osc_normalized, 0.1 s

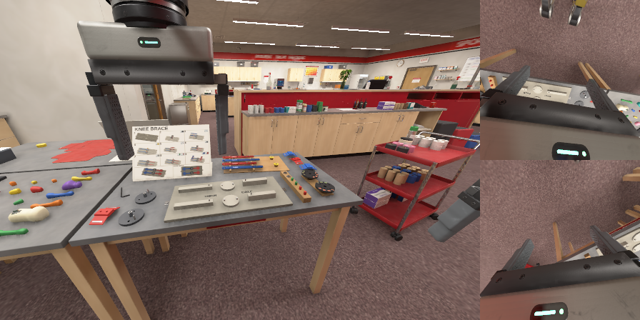R 246 -408 252, 16 5 -99, 30 95 10, 110. L 339 40 394, 0 0 -100, 0 100 0, 110. Base. Head -9 24. Camera 131 -14 464, 90 -14 -41, -15 -99 0

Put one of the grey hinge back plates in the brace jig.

[0.023, 0.036, -0.043, -0.018, -0.018, 0.036, -1.00, 0.000, 0.000, 0.000, 0.000, 0.000, 0.000, -1.00, 0.000, 0.000, 0.000, 0.000, 0.000]
